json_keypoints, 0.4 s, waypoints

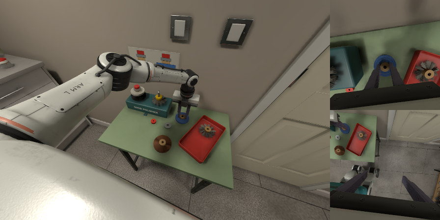R 320 -312 373, 0 0 -100, 0 -100 0, 128. L 577 91 27, 0 0 -100, 7 -100 0, 32. Base. Head 22 48. Camera 143 30 546, 62 25 -74, 38 -93 0
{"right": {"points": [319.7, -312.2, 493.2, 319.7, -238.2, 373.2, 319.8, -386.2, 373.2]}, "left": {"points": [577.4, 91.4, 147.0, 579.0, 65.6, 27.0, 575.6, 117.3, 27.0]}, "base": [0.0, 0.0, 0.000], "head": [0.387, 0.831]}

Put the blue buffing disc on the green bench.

{"right": {"points": [319.8, -312.1, 493.2, 319.8, -238.1, 373.2, 319.9, -386.1, 373.2]}, "left": {"points": [577.1, 91.2, 144.2, 579.8, 50.9, 24.2, 574.5, 131.6, 24.2]}, "base": [-0.2, 0.0, 0.000]}
